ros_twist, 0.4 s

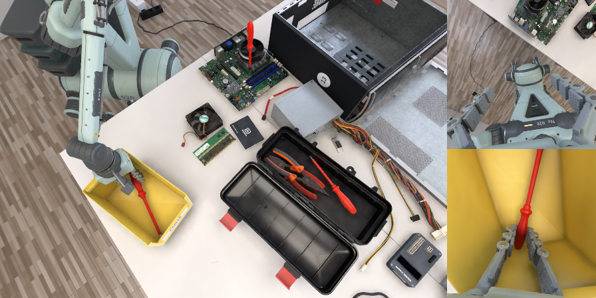R 288 -574 30, 4 0 -100, -82 -57 -3, 22. L 372 23 327, 0 0 -100, 0 -100 0, 116. Camera 610 -748 764, -8 37 -92, 99 9 -5

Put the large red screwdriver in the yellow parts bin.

right_twist: {linear: {x: 0.000, y: 0.000, z: 0.000}, angular: {x: 0.00, y: 0.00, z: 0.00}}
right_gripper: {position: 0.037}
left_twist: {linear: {x: 0.000, y: 0.000, z: 0.000}, angular: {x: 0.00, y: 0.00, z: 0.00}}
left_gripper: {position: 0.116}
